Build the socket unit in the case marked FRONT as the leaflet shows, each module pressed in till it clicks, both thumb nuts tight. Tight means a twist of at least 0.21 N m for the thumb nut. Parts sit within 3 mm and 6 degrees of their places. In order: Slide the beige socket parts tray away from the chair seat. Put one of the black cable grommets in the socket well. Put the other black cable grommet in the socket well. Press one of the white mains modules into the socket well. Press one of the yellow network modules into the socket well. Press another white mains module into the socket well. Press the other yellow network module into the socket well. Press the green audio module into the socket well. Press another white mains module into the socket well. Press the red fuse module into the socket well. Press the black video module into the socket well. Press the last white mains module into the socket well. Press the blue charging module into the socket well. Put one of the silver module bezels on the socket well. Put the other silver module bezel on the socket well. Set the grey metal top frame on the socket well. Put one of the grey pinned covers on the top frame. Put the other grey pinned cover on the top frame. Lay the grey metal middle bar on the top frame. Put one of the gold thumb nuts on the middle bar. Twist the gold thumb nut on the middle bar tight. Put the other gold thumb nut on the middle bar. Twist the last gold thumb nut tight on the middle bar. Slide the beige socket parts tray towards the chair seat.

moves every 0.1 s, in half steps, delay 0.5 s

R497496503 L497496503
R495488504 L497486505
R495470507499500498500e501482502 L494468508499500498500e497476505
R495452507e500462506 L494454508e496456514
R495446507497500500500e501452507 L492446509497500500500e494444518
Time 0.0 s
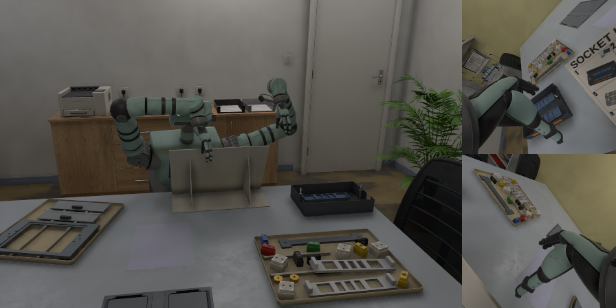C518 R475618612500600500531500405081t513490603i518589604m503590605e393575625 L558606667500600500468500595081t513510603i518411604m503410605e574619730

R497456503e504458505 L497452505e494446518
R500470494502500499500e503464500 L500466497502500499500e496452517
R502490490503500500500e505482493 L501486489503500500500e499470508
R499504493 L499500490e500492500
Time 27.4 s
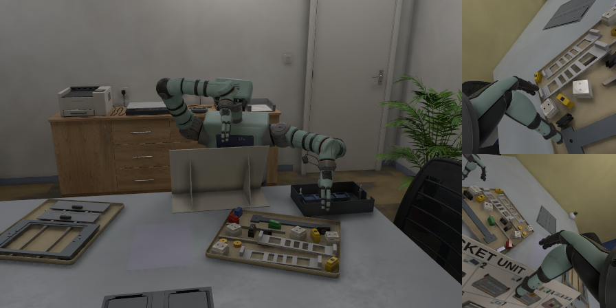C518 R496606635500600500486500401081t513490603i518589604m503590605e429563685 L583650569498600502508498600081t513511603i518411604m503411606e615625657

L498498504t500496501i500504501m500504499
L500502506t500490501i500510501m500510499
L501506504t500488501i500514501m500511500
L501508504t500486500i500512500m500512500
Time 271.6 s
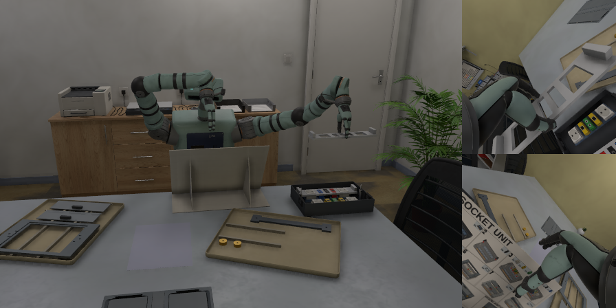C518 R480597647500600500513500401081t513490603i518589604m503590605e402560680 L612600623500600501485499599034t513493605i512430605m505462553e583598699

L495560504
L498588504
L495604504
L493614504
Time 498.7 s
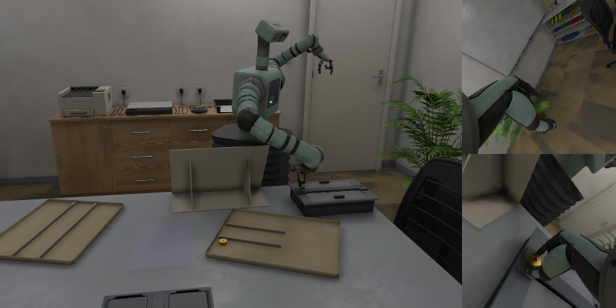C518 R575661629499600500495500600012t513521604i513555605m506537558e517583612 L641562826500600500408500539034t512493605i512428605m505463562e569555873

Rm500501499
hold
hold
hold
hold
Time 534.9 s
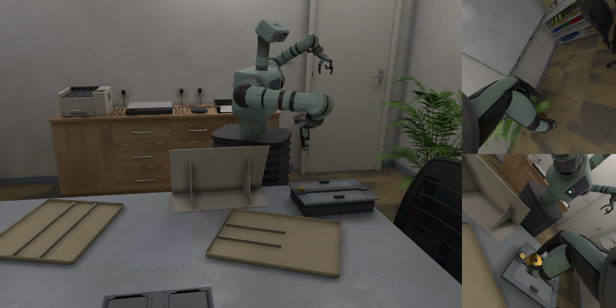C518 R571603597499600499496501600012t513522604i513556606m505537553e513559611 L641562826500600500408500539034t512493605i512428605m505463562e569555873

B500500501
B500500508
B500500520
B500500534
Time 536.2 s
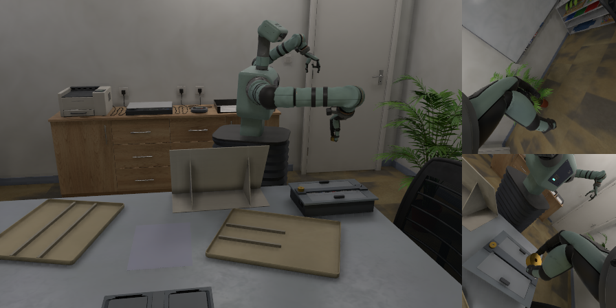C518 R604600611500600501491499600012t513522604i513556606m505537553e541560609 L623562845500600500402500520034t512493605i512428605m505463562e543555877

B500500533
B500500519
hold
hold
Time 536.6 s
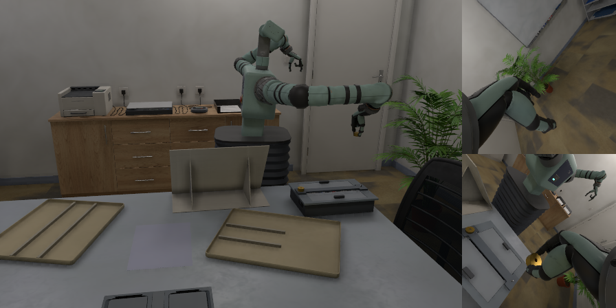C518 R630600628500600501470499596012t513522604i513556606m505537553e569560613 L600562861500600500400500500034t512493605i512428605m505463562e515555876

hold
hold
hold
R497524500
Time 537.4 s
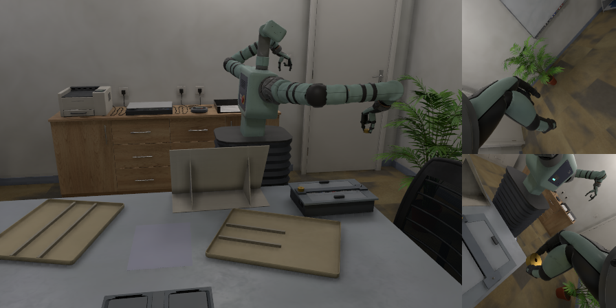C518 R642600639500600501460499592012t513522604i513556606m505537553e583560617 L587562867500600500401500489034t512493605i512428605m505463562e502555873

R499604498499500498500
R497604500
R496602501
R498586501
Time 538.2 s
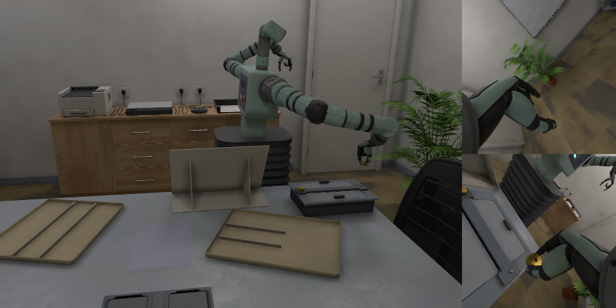C518 R642638639499600501460499592012t513522604i513556606m505537553e584577618 L588562867500600500401500489034t512493605i512428605m505463562e502555873

R498494501499500498500
hold
hold
hold
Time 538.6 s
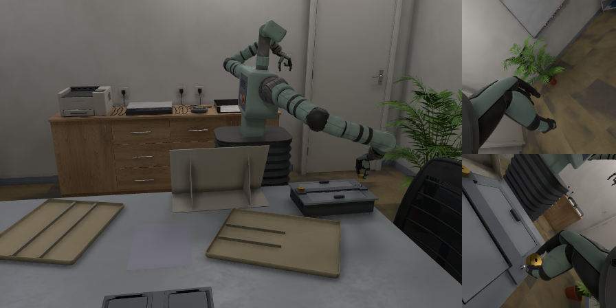C518 R642651639500600500460499592012t513522604i513556606m505537553e586585621 L588562867500600500401500489034t512493605i512428605m505463562e502555873

hold
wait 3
R498512501
R500528500503498500500
R500530500
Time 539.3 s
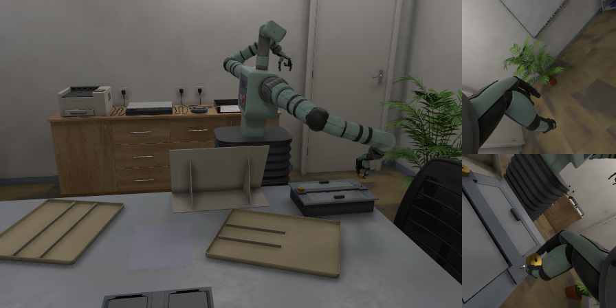C518 R642651639500600500460500592012t513522604i513556606m505537553e586585621 L588562867500600500401500489034t512493605i512428605m505463562e502555873

R500524500
R497514500
R498506501
R498504501
R498504501
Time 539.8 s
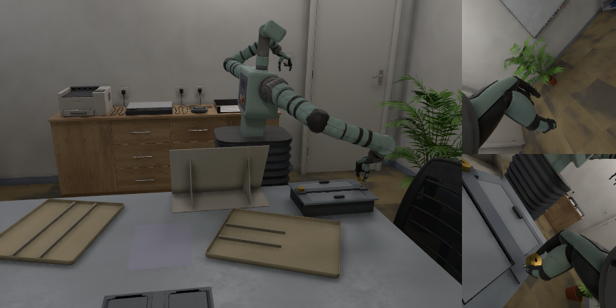C518 R642655639500600501460499591012t513522604i513556606m505537553e587587622 L587562867500600500401500489034t512493605i512428605m505463562e502555873

hold
R499500498
hold
hold
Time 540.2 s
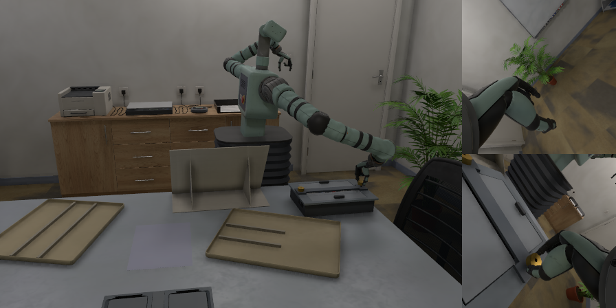C518 R642659639500600501460499591012t513522604i513556606m505537553e587589623 L588562867500600500401500489034t512493605i512428605m505463562e502555873

R500492500
R499482498
R499472498
R498464501
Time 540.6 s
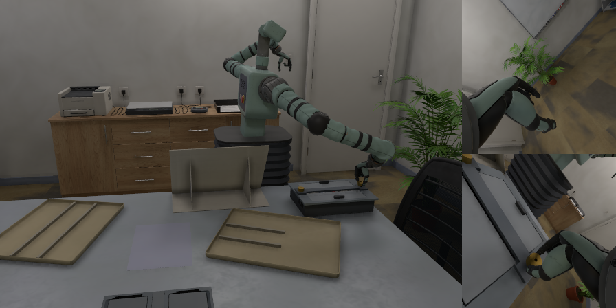C518 R642659639500600501460499591012t513522604i513556606m505537553e588590623 L587562867500600500401500489034t512493605i512428605m505463562e502555873

R498464501
R497468500
R497480500
hold
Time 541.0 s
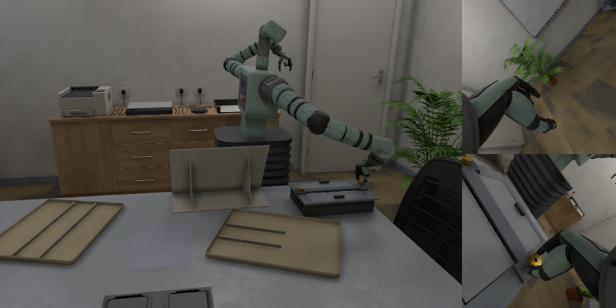C518 R642657639500600501460499591012t513522604i513556606m505537553e587589623 L588562867500600500401500489034t512493605i512428605m505463562e502555873

hold
R503514503498500501500
R504530505
R500532503
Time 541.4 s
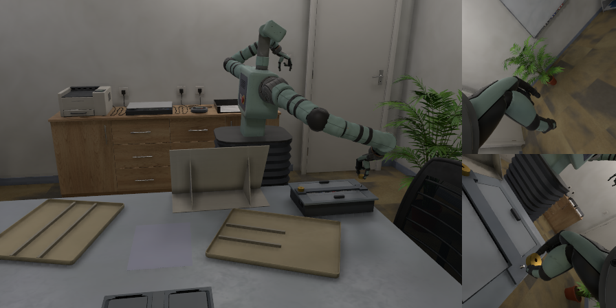C518 R642650639500600501460499591012t513522604i513556606m505537553e586585621 L587562867500600500401500489034t512493605i512428605m505463562e502555873

R498524501
R497514500
R497508500
R497504500
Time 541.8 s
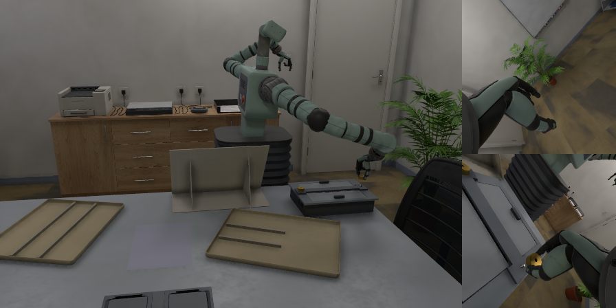C518 R643653639499600500460499591012t513522604i513556606m505537553e587585622 L587562867500600500401500489034t512493605i512428605m505463562e502555873

R498504501
hold
hold
hold
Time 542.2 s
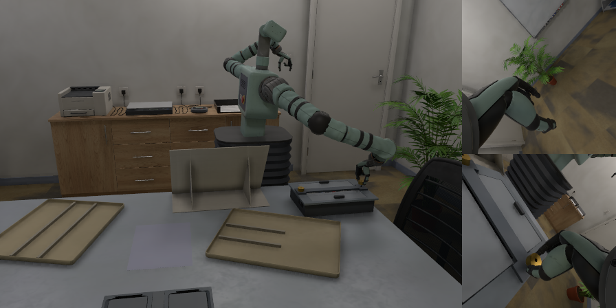C518 R643658640499600500460499591012t513522604i513556606m505537553e588589623 L588562867500600500401500489034t512493605i512428605m505463562e502555873

R497498500t499514496i502485495
R497500500499506498500i502486495
R497500500499546498500t499513497i502486496e457516484
R497496500499588498500i503487496
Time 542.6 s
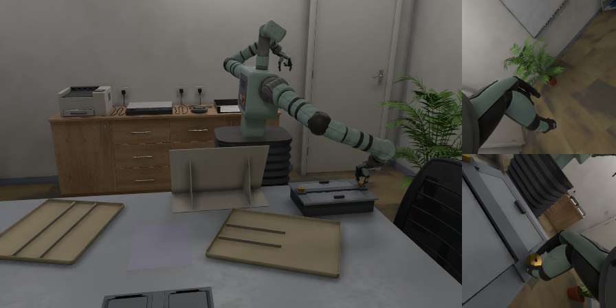C518 R643659640499600500460500591012t513522604i513556606m505537553e588590624 L588562867500600500401500489034t512493605i512428605m505463562e502555873

R497496500502606499500t500513497i502488497
R499494498502610499500
R499494498502612499500e407512480
R500496500500604497500t503513496
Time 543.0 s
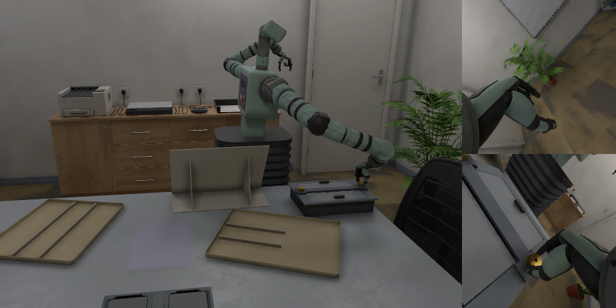C518 R643660640500600500466500594012t513522604i512556605m505537553e588590624 L588562867500600500401500489034t512493605i512428605m505463562e502555873

R500494500500564497500
R498494501502522499500
R500494500502504499500
R500494500
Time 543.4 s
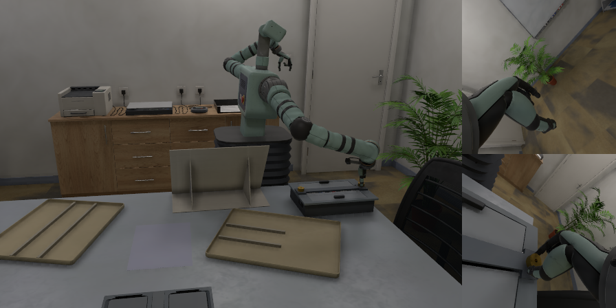C518 R642660639499600499543501590012t511522604i513557606m505537553e569593617 L587562867500600500401500489034t512493605i512428605m505463562e502555873

R498494501t501509498i501490498
Rt500503499i500497499
Rt499500500i500501500
Rt499499500i500501500
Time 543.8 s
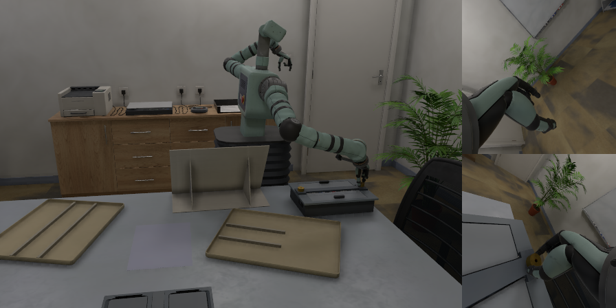C518 R642660639499600500574501567012t511522604i513557606m505537553e559594616 L587562867500600500401500489034t512493605i512428605m505463562e502555873

Rt500498500i501502500
Rt500498500i500502500
Rt500494500i500506500m500500501
Rt501494500i500506500m500499505
Rm500500506
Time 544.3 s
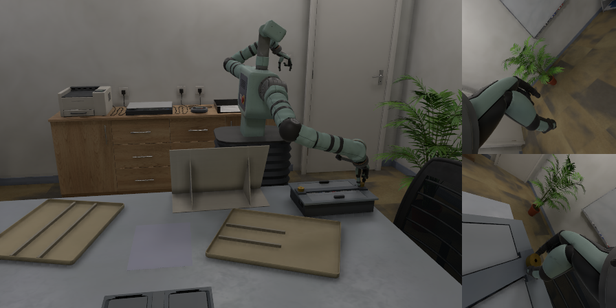C518 R642660639500600500574500567014t512521604i513558606m505537553e558594616 L587562867500600500401500489034t512493605i512428605m505463562e502555873

Rm500500506
Ri500500499m500500505
hold
R500496500500492500500m500500503
R500498500498454501500
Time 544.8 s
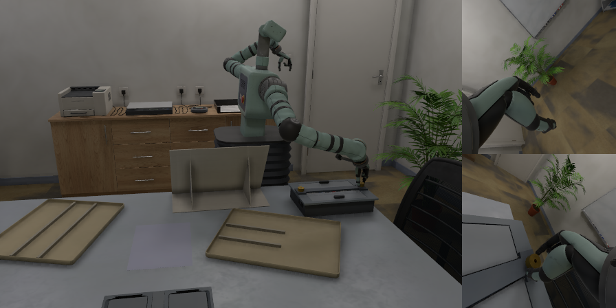C518 R642660640500600500574500567021t511516604i513563606m505537554e558594616 L587562867500600500401500489034t512493605i512428605m505463562e502555873

R499498498500412500500m500500501
R500496500500394500500
R503496500500398500500
R502496496500436500500
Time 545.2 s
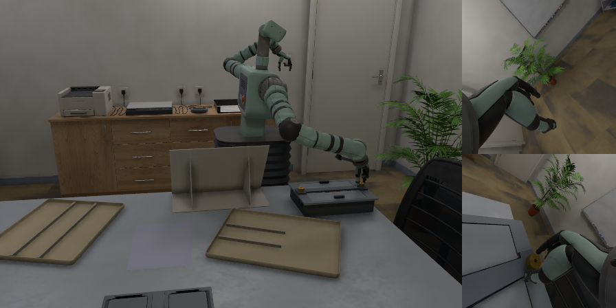C518 R642660640500600500574500567024t512514604i513565605m505537561e558594616 L587562867500600500401500489034t512493605i512428605m505463562e502555873

R499498490500476500500
R497498487
R495496488
hold
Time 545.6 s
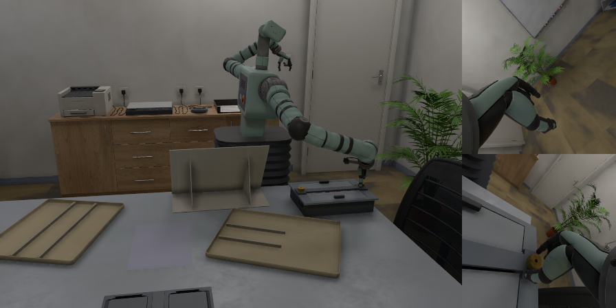C518 R642660639500600499528501596024t512514604i513565605m505537562e570593617 L587562867500600500401500489034t512493605i512428605m505463562e502555873

R500498497
Ri500497500
Ri500496500
hold
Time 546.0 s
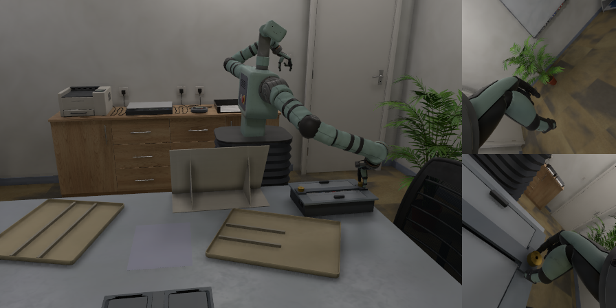C518 R643660638501600500500500600024t512514604i513565605m505537562e578592620 L588562867500600500401500489034t512493605i512428605m505463562e502555873

R510498494i500495500
R522498489
R522498479i500493500
R512498471
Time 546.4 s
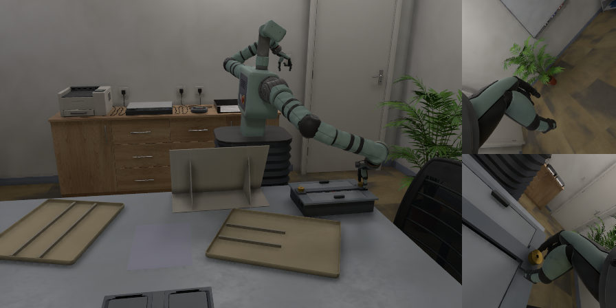C518 R643660637500600500500500600026t512514604i513567605m505537562e578592620 L587562868500600500401500489034t512493605i512428605m505463562e502555873

R497498469i501492500
R479498473i501492500
R467498483
R462498496i502497500
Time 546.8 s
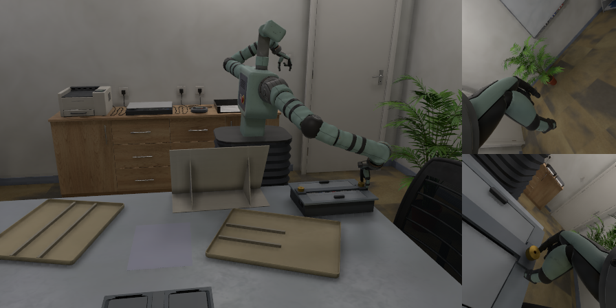C518 R645660636500600500500500600026t512514604i512568605m505537562e581592621 L587562868500600500401500489034t512493605i512428605m505463562e502555873

R465498511i501501500
R474498522i501504500
R491496529i500505500
R505498530i499507500
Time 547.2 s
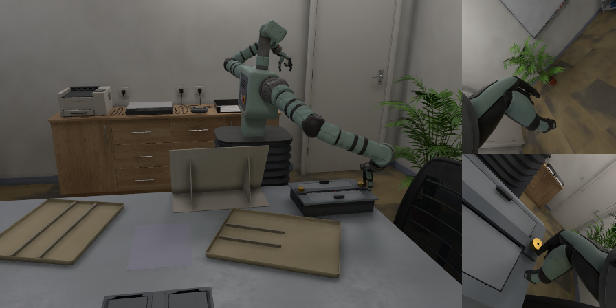C518 R645660630501600500500500600022t512514604i512560605m505537562e582591621 L588562867500600500401500489034t512493605i512428605m505463562e502555873

R517498523i499506500
R527496514
R534496503i498505500
R533498493i498501500
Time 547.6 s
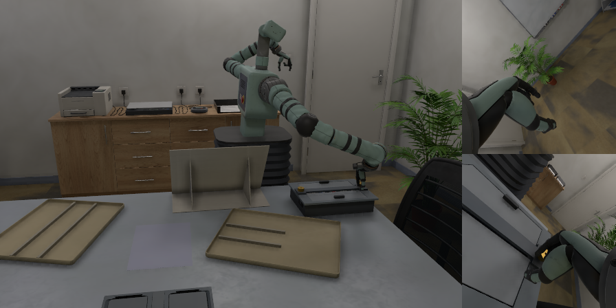C518 R638660632501600499500501600021t512514604i514559605m505537562e575590618 L587562867500600500401500489034t512493605i512428605m505463562e502555873

R524498479i498498500
R512498471i499497500
R495498470500500500500i500496500
R479496476i501496500
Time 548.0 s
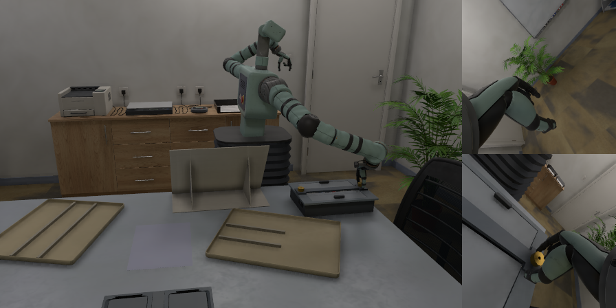C518 R642660637500600500500500600026t512514604i514568605m505537562e577591619 L587562867500600500401500489034t512493605i512428605m505463562e502555873

R469496485i502495500
R461498497i502495500e466498485
R459498511
R468498524i501504501
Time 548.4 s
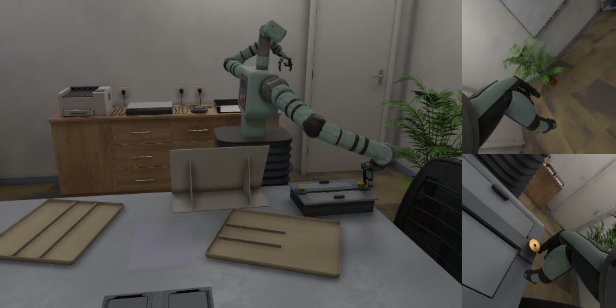C518 R647660632500600500500500600026t512514604i511568605m505537562e583592622 L588562867500600500401500489034t512493605i512428605m505463562e502555873

R488498532i501506501
R506498532i500504500
R521498524
R527498514i498505500
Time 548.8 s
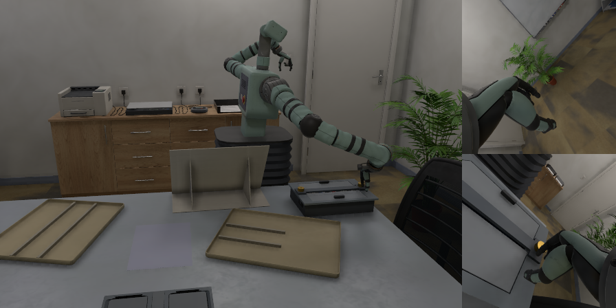C518 R641660629500600500500500600021t512514604i513559605m505537562e578590619 L588562867500600500401500489034t512493605i512428605m505463562e502555873

R531496502
R530496492
R524498479i499497500
R512498471i500497500
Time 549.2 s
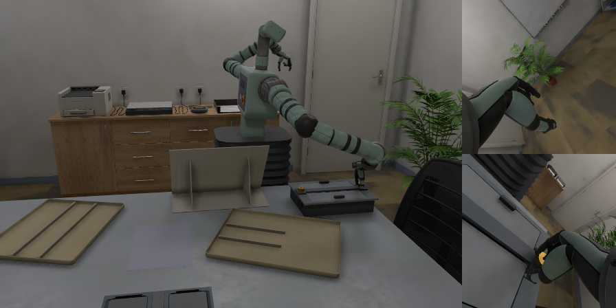C518 R639660636500600500500500600023t512514604i514562605m505537562e575591618 L587562867500600500401500489034t512493605i512428605m505463562e502555873

R495498470i500496500
R478496474
R467496483i501495500
R461498497i502496500
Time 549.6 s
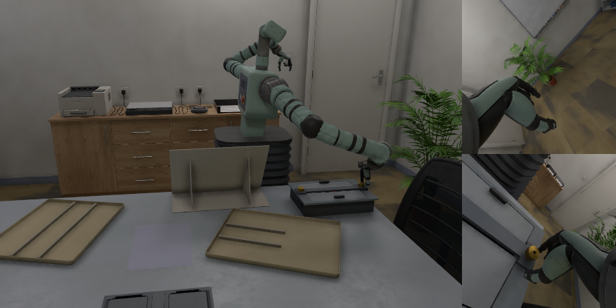C518 R646660636500600500500500600026t512514604i512568605m505537562e581592621 L587562868500600500401500489034t512493605i512428605m505463562e502555873

R461498513
R470498523i501504500
R489498530i501505500
R506498532i500504500
